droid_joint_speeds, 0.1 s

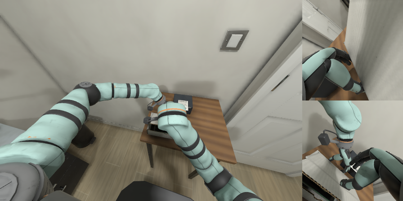R joints 47 -5 -38 116 47 -152 104, 443 43 968, 17 1 -99, 98 4 17, 40, tips 13 13 104, 18 66 105, 3 65 105. L joints 82 43 -85 79 126 -48 -33, 537 51 838, 0 0 -100, -11 99 0, 64, tips 13 -1 105, 18 -77 105, 3 -77 105. Torso joints 227. Base. Camera 152 26 1353, 67 23 -71, 28 -96 -4

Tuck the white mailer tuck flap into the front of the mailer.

[-0.03, 0.39, -0.47, 0.25, 0.03, 0.20, 0.34, 0.50, 0.000, 0.000, 0.000, 0.000, 0.000, 0.000, 0.000, 0.000, 0.000, 0.00, 0.00, 0.00, 0.00, 0.00, 0.00, 0.00, 0.20, 0.000, 0.000, 0.000, 0.000, 0.000, 0.000, 0.000, 0.000, 0.000, -0.001, 0.000, 0.000, 0.00]
